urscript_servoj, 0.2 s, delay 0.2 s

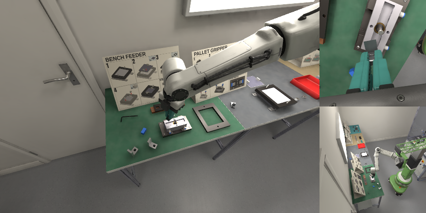R joints 45 102 -118 120 87 -59 -43, 795 6 125, 0 0 -100, -90 -43 0, 9. Torso joints 517. Base. Head -22 50. Camera 513 167 573, 59 -23 -77, -37 -93 0
servoj([0.7798, 1.7808, -2.0639, 2.0871, 1.5214, -1.0376, -0.7496])
rq_move(230)
set_torso([0.517])
set_base([0.000, 0.000, 0.0000])
set_head([-0.3773, 0.8812])

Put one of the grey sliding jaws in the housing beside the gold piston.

servoj([0.7656, 1.7644, -2.0536, 2.0737, 1.5171, -1.0520, -0.4509])
rq_move(254)
set_head([-0.3791, 0.8792])
